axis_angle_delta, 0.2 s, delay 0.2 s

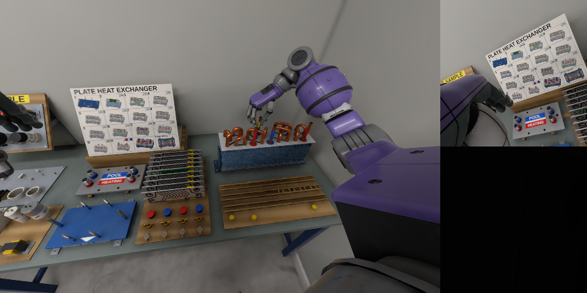R 458 -378 277, -1 1 -100, 34 94 0, 8, tips 15 33 124, 24 56 125, 6 56 125, -10 42 56. L 408 167 444, 0 0 -100, -100 0 0, 96, tips 15 12 123, 21 -106 124, 4 -106 125, -13 -107 122. Base. Head -27 44. Camera 102 -37 609, 64 -33 -70, -46 -89 0

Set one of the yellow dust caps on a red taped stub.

right position: 0.4 -0.3 0.1; rotation: -0.62 -0.78 -0.04 0.3; gripper: 0.0; thumb: 0.1 1.2 -0.4; index: -0.1 -0.6 -0.2; middle: 0.0 -0.6 -0.3; ring: 0.0 0.0 0.0
left position: 0.0 0.0 0.0
